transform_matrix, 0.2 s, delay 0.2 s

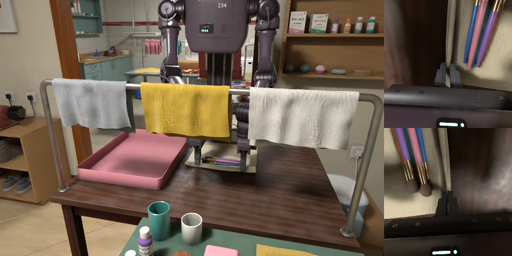R 479 3 24, 8 0 -100, 100 0 8, 2. L 478 180 23, 8 0 -100, -100 0 -8, 8. Base. Camera 1380 200 510, -91 -22 -35, -24 97 0
right matrix: 0.000 0.996 0.084 0.479 1.000 0.000 -0.002 0.003 -0.002 0.084 -0.996 0.024; gripper: 0.002
left matrix: 0.002 -0.997 0.080 0.478 -1.000 -0.001 0.003 0.180 -0.003 -0.080 -0.997 0.023; gripper: 0.008
base: 0.000 0.000 0.000

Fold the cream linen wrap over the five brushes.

right matrix: 0.000 0.975 0.223 0.466 1.000 0.001 -0.003 0.004 -0.003 0.223 -0.975 0.039
left matrix: 0.002 -0.974 0.226 0.464 -1.000 -0.001 0.003 0.180 -0.003 -0.226 -0.974 0.039; gripper: 0.007
